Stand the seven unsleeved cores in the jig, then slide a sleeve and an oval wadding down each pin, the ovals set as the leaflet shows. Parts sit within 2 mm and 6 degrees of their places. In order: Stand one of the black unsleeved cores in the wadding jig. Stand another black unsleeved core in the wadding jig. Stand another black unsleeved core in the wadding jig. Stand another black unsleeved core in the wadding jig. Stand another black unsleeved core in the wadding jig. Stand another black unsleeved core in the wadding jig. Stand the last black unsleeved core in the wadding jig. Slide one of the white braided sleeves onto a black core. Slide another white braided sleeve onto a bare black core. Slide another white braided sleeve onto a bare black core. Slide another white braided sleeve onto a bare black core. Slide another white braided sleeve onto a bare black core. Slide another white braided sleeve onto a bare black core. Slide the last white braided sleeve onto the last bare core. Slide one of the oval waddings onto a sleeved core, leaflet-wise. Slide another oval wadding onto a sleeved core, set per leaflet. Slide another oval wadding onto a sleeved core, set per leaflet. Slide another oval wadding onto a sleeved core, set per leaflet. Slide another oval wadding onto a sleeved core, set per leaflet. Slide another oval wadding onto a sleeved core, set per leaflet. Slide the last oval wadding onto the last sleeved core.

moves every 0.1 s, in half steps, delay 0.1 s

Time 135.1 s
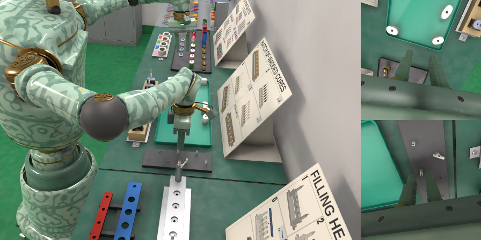C538 R511660421500600499494499400018e469593363 L511635543508599489400508498030e451594593

R498528501
R498534501
R498528501
R497520499
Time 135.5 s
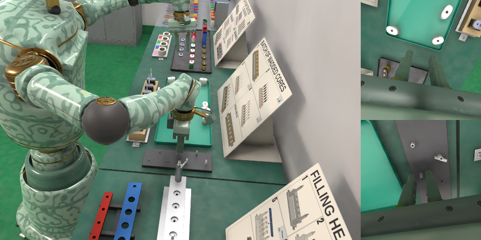C538 R511666421499600499494499400018e470596363 L511635543508599489400508498030e451594593

R497510499
hold
hold
R500498500500498500489
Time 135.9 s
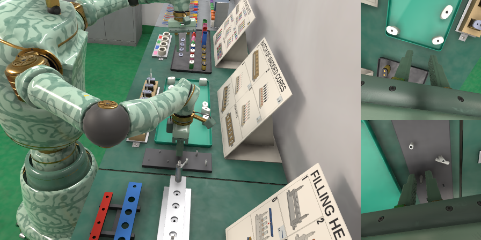C538 R511668421500600499494499400018e470597363 L511635543508599489400508498030e451594593

hold
hold
R498500501500500500497
hold
